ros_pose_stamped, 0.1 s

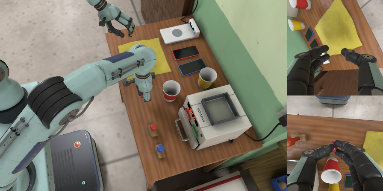R 641 57 952, 4 0 -100, 0 100 0, 0, tips 0 -13 177, 15 7 179, -15 8 179. L 645 401 990, 50 -29 -82, -71 41 -57, 36, tips 0 30 177, 15 -29 178, -15 -29 178. Camera 497 -402 1878, 13 43 -89, 96 -28 1
right_pose: {position: {x: 0.6415, y: 0.0573, z: 0.9521}, orientation: {x: 0.000, y: 1.000, z: 0.002, w: 0.021}}
right_gripper: {position: 0.0000}
right_thumb: {thumb_x: 0.0000, thumb_y: -0.0131, thumb_z: 0.1767}
right_index: {index_x: 0.0152, index_y: 0.0069, index_z: 0.1791}
right_middle: {middle_x: -0.0152, middle_y: 0.0084, middle_z: 0.1786}
left_pose: {position: {x: 0.6449, y: 0.4011, z: 0.9895}, orientation: {x: -0.476, y: 0.826, z: -0.261, w: 0.150}}
left_gripper: {position: 0.0361}
left_thumb: {thumb_x: 0.0000, thumb_y: 0.0299, thumb_z: 0.1767}
left_index: {index_x: 0.0152, index_y: -0.0287, index_z: 0.1779}
left_middle: {middle_x: -0.0152, middle_y: -0.0287, middle_z: 0.1779}

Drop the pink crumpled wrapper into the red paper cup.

right_pose: {position: {x: 0.6506, y: 0.0569, z: 0.9985}, orientation: {x: 0.000, y: 0.999, z: 0.000, w: 0.032}}
right_thumb: {thumb_x: 0.0000, thumb_y: -0.0003, thumb_z: 0.1713}
right_index: {index_x: 0.0152, index_y: -0.0050, index_z: 0.1741}
right_middle: {middle_x: -0.0152, middle_y: -0.0025, middle_z: 0.1740}
left_pose: {position: {x: 0.6449, y: 0.4010, z: 0.9896}, orientation: {x: -0.476, y: 0.826, z: -0.260, w: 0.151}}
left_index: {index_x: 0.0152, index_y: -0.0290, index_z: 0.1779}
left_middle: {middle_x: -0.0152, middle_y: -0.0290, middle_z: 0.1779}
